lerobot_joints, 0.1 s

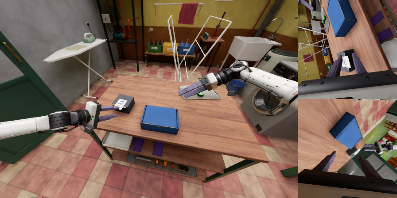R joints 84 37 -89 53 -41 73 -28, 603 -143 997, 1 78 -63, -56 52 64, 91. L joints 72 78 -103 118 -154 15 146, 511 246 905, 69 -44 -57, -53 23 -82, 40. Torso joints 391. Base. Head 6 43. Camera 152 9 1366, 73 8 -68, 11 -99 0
{"right_j1.pos": 83.8, "right_j2.pos": 36.8, "right_j3.pos": -89.1, "right_j4.pos": 53.5, "right_j5.pos": -41.4, "right_j6.pos": 73.1, "right_j7.pos": -27.5, "right_grip.pos": 71, "left_j1.pos": 71.6, "left_j2.pos": 77.6, "left_j3.pos": -102.8, "left_j4.pos": 118.3, "left_j5.pos": -153.7, "left_j6.pos": 14.8, "left_j7.pos": 146.1, "left_grip.pos": 31, "t1.pos": 391.5, "forward.pos": 0.0, "left.pos": 0.0, "turn_left.pos": 0.0, "pan.pos": 6.1, "tilt.pos": 43.1}

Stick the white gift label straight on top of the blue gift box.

{"right_j1.pos": 83.8, "right_j2.pos": 36.8, "right_j3.pos": -89.1, "right_j4.pos": 53.5, "right_j5.pos": -41.4, "right_j6.pos": 73.1, "right_j7.pos": -27.5, "right_grip.pos": 71, "left_j1.pos": 62.6, "left_j2.pos": 78.9, "left_j3.pos": -94.6, "left_j4.pos": 114.7, "left_j5.pos": -156.4, "left_j6.pos": 10.0, "left_j7.pos": 151.4, "left_grip.pos": 31, "t1.pos": 391.0, "forward.pos": 0.1, "left.pos": 0.1, "turn_left.pos": 0.0, "pan.pos": 6.0, "tilt.pos": 43.1}
